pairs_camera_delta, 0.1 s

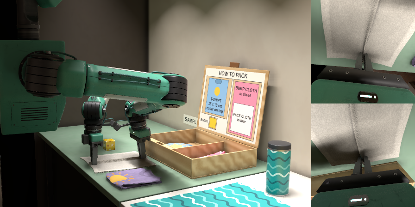R -56 219 1677, 12 97 21, -44 -14 89, 8. L -247 233 1589, -1 99 15, 43 14 -89, 6. Base. Camera 493, 0 -99 -15

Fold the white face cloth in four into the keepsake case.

R: position x=+1 y=-8 z=-1 rotation rx=+0.0 ry=+0.1 rz=-0.1 grip=+1 | L: position x=+1 y=-10 z=-2 rotation rx=+0.1 ry=-0.1 rz=+0.0 grip=+1 | base forward=+0 left=+0 turn_left=+0.0
